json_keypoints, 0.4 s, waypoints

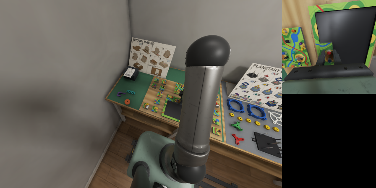R 462 6 49, 0 0 -100, -100 0 0, 25. Base. Camera -2 176 724, 51 20 -84, 37 -93 0
{"arm": {"points": [462.0, 6.2, 168.8, 484.1, 5.8, 48.7, 439.6, 6.0, 48.8]}, "base": [0.0, 0.0, 0.000]}

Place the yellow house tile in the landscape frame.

{"arm": {"points": [458.4, 12.8, 193.5, 480.5, 13.1, 73.4, 435.9, 12.7, 73.5]}, "base": [0.0, -0.1, 0.000]}
